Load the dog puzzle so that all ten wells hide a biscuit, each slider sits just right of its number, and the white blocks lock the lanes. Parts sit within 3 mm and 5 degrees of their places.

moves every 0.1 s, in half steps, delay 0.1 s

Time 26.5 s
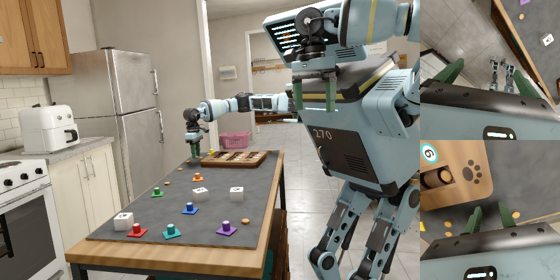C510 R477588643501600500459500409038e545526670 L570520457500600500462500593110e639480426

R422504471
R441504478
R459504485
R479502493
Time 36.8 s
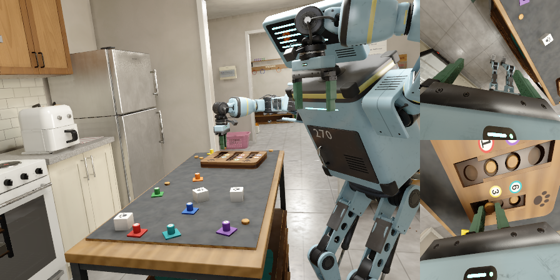C510 R514585667499600500459500409023e589535692 L570520457500600500462500593110e639480426

R571516497
R545520497
R524518499
hold
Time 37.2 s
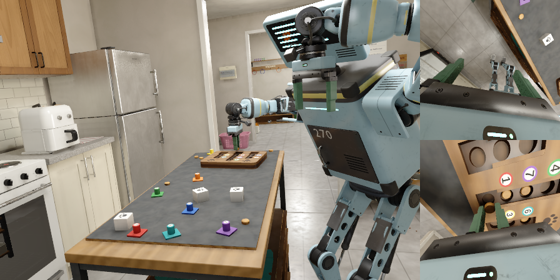C510 R531588666499600500459500409023e604538692 L570520457500600500462500593110e639480426

hold
hold
R500508500
R500518500
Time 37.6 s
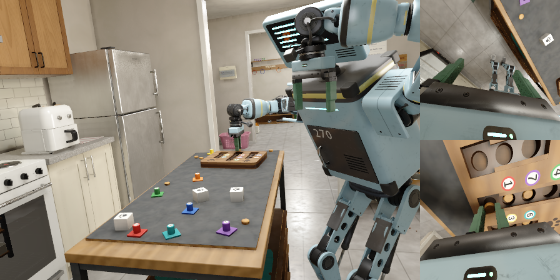C510 R533590666500600500459500409023e605538692 L570520457500600500462500593110e639480426

R500524500
R500526500e503504500
R499522499e503508500
R500512500499500501503
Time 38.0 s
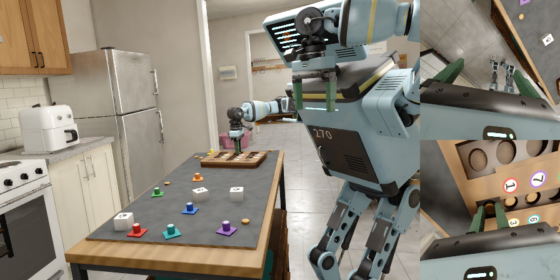C510 R533594666500600500459500409023e605538692 L570520457500600500462500593110e639480426

R500504500
R500500500
R500484500
R496468501
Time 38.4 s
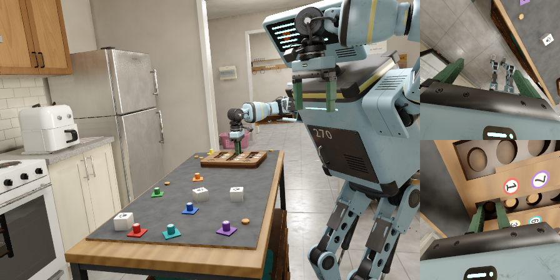C510 R533595666500600499459499409026e605539692 L570520457500600500462500593110e639480426

R477464509
R452470517
R425482527e432494497
R405492533501500499512
